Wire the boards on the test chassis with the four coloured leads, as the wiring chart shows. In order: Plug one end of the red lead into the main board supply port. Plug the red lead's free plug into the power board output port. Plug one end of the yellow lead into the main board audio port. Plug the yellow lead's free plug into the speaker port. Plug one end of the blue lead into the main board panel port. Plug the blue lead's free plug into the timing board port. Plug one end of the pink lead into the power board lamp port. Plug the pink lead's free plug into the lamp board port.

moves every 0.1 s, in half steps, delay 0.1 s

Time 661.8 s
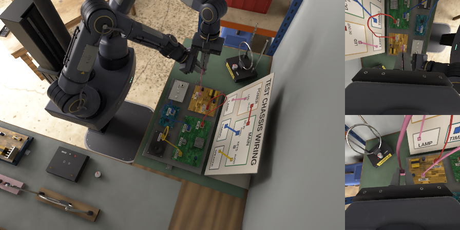C564 R527724414572569492472518406013e435628397 L523690395494598480405500532002e467620456

R401536497479504503500e444504564 L495584521
R402552495477504503500e448520575 L493590523
R412566495478504501500e461534575 L494588523
R446564496486502502500e485542560 L495570519
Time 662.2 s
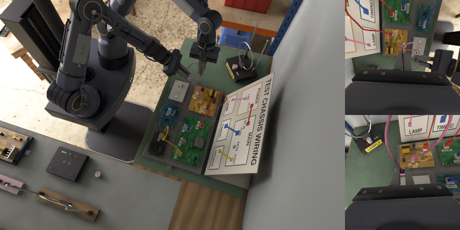C564 R508733414571568480470504405013e423629410 L522708400494598480405500531002e469622458

R476558496e501542547 L496554514
R497542495e510534530 L497532508
R501528496e510526518 L497520506
R500512500 L496510501
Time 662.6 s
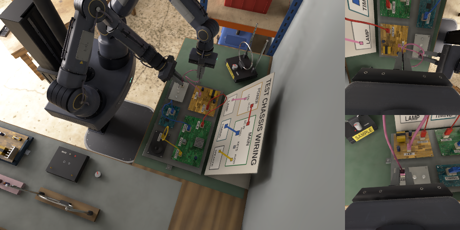C564 R504744413570568477469499405013e422637421 L522718403494598480405500531002e472624458

L496502499
hold
hold
R498500498
R500502498
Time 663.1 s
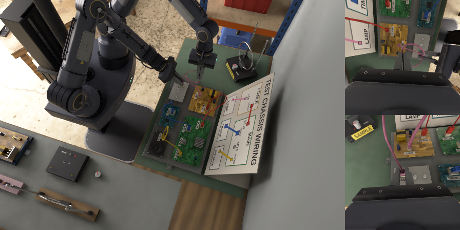C564 R504745413570568477469499405013e422639422 L522719403494598480405500531002e472624458

R502506498500502498500
R500506498
R500508498
R500510498
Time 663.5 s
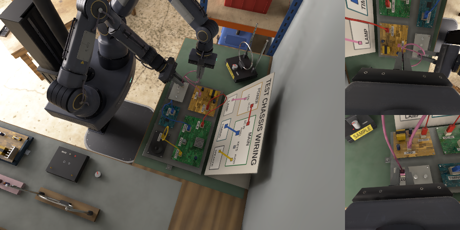C564 R504747413570567477468500405013e423640423 L521719403494598480405500531002e472624458

R500514498
R500518498
R500522498500500502500
R500524498
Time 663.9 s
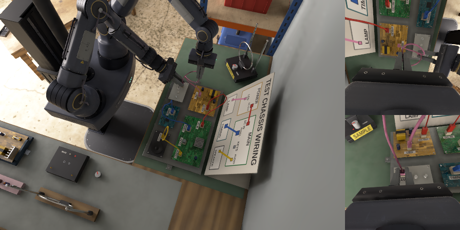C564 R504747413571566476468500405013e423641424 L521719403494598480405500531002e472624458

R500524498
R500526498
R500532498
R500536498
